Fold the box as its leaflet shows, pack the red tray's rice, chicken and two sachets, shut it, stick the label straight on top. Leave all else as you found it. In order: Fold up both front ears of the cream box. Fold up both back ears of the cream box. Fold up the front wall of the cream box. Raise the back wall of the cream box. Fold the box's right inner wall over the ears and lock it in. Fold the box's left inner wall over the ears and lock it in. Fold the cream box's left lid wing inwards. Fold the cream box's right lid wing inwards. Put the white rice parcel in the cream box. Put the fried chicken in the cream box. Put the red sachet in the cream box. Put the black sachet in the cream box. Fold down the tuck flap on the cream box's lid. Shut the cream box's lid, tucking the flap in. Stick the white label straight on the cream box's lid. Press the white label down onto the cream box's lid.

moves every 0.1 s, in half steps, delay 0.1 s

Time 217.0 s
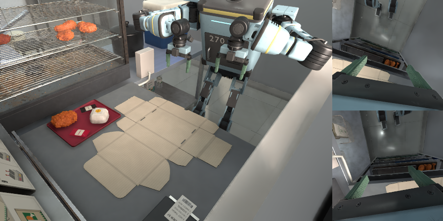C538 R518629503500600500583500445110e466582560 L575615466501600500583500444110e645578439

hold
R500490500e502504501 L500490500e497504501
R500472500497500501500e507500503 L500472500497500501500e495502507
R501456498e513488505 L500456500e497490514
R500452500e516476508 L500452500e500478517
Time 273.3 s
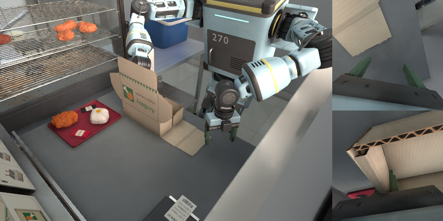C538 R461657453476593473576501435010e467564532 L554650390507600495599493515090e618557399

hold
hold
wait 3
L498504499
hold
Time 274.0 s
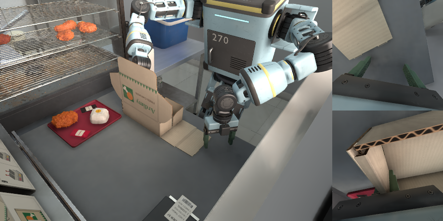C538 R461657453476593473576501435010e467564532 L553653390507600495599494515090e616560399

L497502501
hold
hold
L500516496500502500500
L500528489
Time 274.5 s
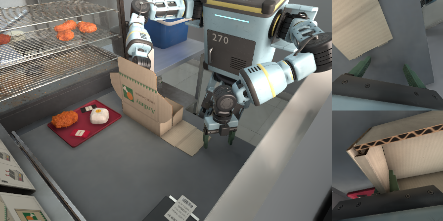C538 R461657453476593473576501435010e467564532 L553653390507600495599494515090e616560399

L498528493500502500500
L494518500
L487510512e492518503
L480504518e490516505
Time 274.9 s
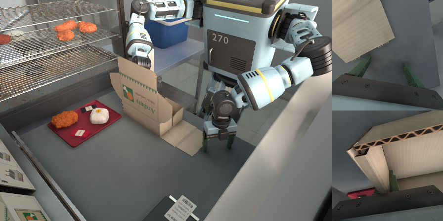C538 R460657453476593473576501435010e467564532 L553658389507600495599494514089e615563400

L482492514
L490478509502500501500
L485458511505502504500
R497510501499500502500 L478446517506502507500
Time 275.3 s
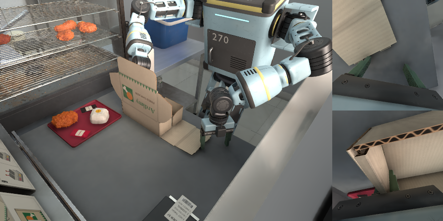C538 R460657453476593474576501435010e467564532 L551655391507600495599494515089e615564400

L468446527507502509500
L468456527507502509500
R498510499 L500490500
L535528470
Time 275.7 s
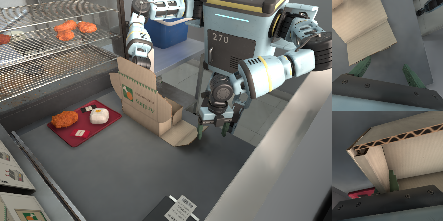C538 R460657453476593474575501434010e467564532 L546645395501600499599499515090e616559400

L541562466
L523570479501502498500
L498550499500502500500
L482516513501500503500
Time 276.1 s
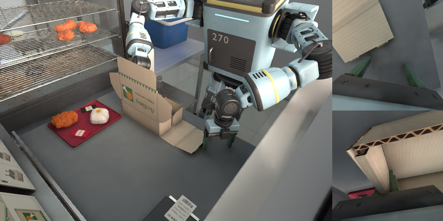C538 R460657453476593474575501434010e467564533 L553657390502600500599498514090e620565398

L479484516506500507500
L482468514507500509500e508482497
L478460517507500509500e505476498
L474458524
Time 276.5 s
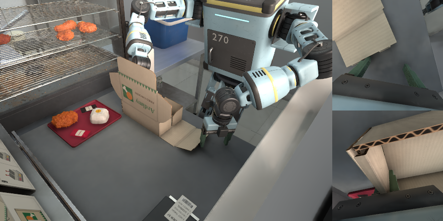C538 R460657453476593474575501434010e467564533 L549653392497600503599503514090e620565398

L471460525497500497500
L472466522493506491500
L465474512495532492500
L457480505498558495500
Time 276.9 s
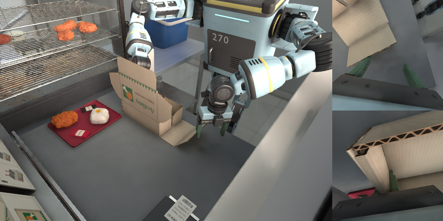C538 R460657453476593474575501434010e467564532 L544645396499600501599500511089e617560399

L451474499501576498500
L448460497500582500500
L437450504500582500500
L426448515498576499500
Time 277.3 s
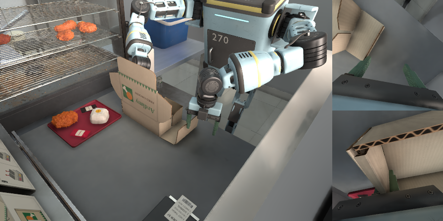C538 R460657453476593474575501434010e467564533 L534638396500600501590500457090e609560402

L425456534498548499500
L430468548500518500500e437486536
L432486555
L434502556
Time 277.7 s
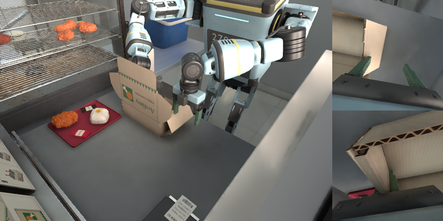C538 R460657453476593474575501434010e467564533 L519629404501600501574500433090e595557409

L440520552
L449530545
L463538531
L476542519
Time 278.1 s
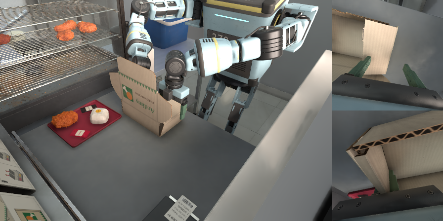C538 R460657453476593474575501434010e467564532 L507633415501600501574500433090e583561418

L485544511507500509500
L488538508513500516500
L495524502510500512500
hold
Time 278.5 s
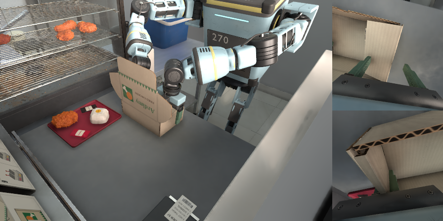C538 R460657453476593474575501434010e467564533 L504641418494600507574509434090e582567419

hold
hold
L497504503495500502460
L493506506489500506460
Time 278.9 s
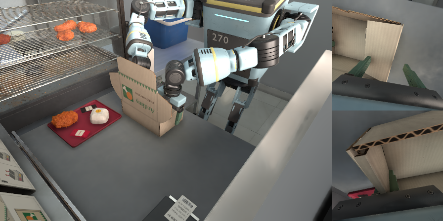C538 R460657453476593474575501434010e467564533 L504641418492599507574511434090e583568418

L493504508488500510460
L493504508487500512500
L494506504480500514500
L494510500473500513500
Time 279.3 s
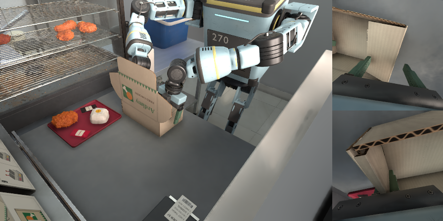C538 R460657453476593474575501434010e467564533 L503642420484599497573510433090e585565416

L495518496472498513500e494478504
L494526493474498512463e488486510
L493532491479498505500
L492534488485498501500
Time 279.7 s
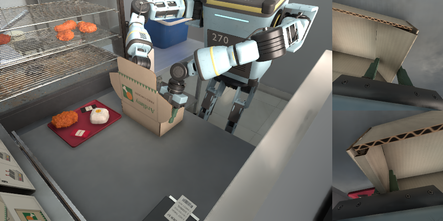C538 R460657453476593474575501434010e467564532 L502646419475594478574503432039e584561417

L494524493492498499497
hold
hold
hold
L500516496502500501490
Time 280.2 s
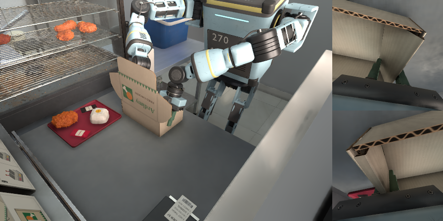C538 R460657453476593474575501434010e467564533 L501650418476593472575499433035e582563419

L502530490502500501490
L504540491501502498490
L506542490501502498490
L505534491500500500490
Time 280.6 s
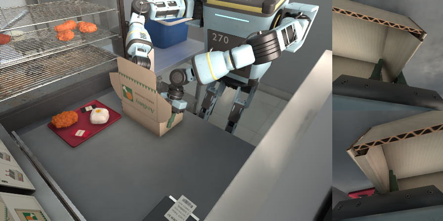C538 R460657453476593474575501434010e467564532 L502652416475593472574500433023e582565419

L507530492501500498490
L505528493501500496492
L504526495
L504526495
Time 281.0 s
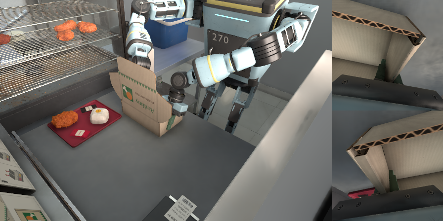C538 R460657453476593474575501434010e467564532 L502654415475593472575500433013e583566418

L504524495
L504522495501500498497
hold
hold
